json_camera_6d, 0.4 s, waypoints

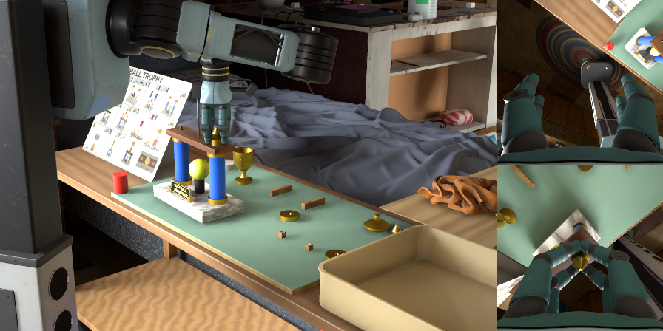R -71 -62 1649, 0 95 31, -9 31 -95, 0, tips 19 -4 129, 19 5 130, -19 5 130, -19 -4 130. L -487 -349 1728, 0 95 31, 95 10 -31, 112, tips 19 66 131, 19 -66 131, -19 -66 131, -19 66 131. Base. Camera 654, 0 -95 -31
{"right": {"position": [-0.071, -0.062, 1.649], "rotation": [0.996, 0.026, -0.085, -0.089, 0.310, -0.947], "gripper": 0.000, "thumb": [0.019, -0.004, 0.129], "index": [0.019, 0.005, 0.130], "middle": [-0.019, 0.005, 0.130], "ring": [-0.019, -0.004, 0.130]}, "left": {"position": [-0.487, -0.349, 1.728], "rotation": [0.323, -0.296, 0.899, 0.946, 0.099, -0.307], "gripper": 0.112, "thumb": [0.019, 0.066, 0.131], "index": [0.019, -0.066, 0.131], "middle": [-0.019, -0.066, 0.131], "ring": [-0.019, 0.066, 0.131]}, "base": [0.000, 0.000, 0.000]}

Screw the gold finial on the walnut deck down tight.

{"right": {"position": [-0.072, -0.062, 1.648], "rotation": [0.436, 0.277, -0.856, -0.900, 0.141, -0.412], "gripper": 0.000, "thumb": [0.018, 0.022, 0.110], "index": [0.019, -0.035, 0.094], "middle": [-0.019, -0.034, 0.094], "ring": [-0.019, 0.036, 0.092]}, "left": {"position": [-0.488, -0.349, 1.728], "rotation": [0.323, -0.296, 0.899, 0.946, 0.099, -0.307], "gripper": 0.112, "thumb": [0.019, 0.066, 0.131], "index": [0.019, -0.066, 0.131], "middle": [-0.019, -0.066, 0.131], "ring": [-0.019, 0.066, 0.131]}, "base": [0.000, 0.000, 0.000]}
